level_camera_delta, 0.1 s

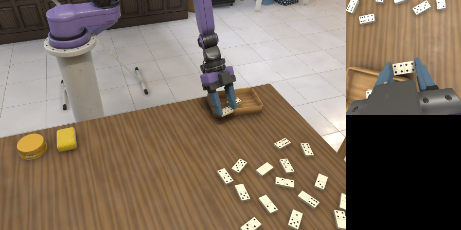R 163 604 722, 28 84 -46, -85 0 -52, 47. Camera 675, 0 66 75, 100 1 0

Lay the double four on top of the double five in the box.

R525503549500501500490
